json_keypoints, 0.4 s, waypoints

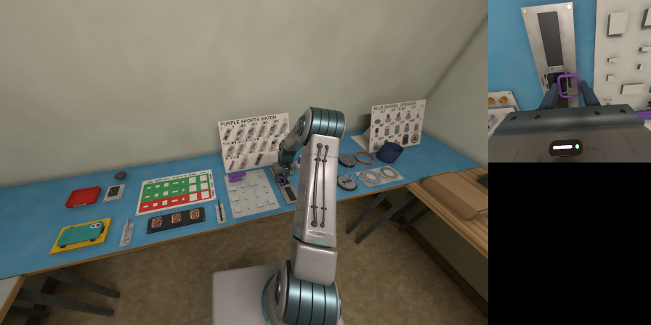R 595 -139 39, 0 1 -100, -12 99 1, 44. Base. Camera 5 139 770, 71 -9 -70, -13 -99 0
{"arm": {"points": [595.2, -139.3, 158.6, 598.9, -170.5, 38.4, 591.3, -106.6, 38.8]}, "base": [0.0, 0.0, 0.000]}

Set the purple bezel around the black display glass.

{"arm": {"points": [593.5, -164.2, 152.4, 597.0, -194.0, 32.3, 589.8, -133.1, 32.6]}, "base": [-0.2, 0.0, 0.000]}
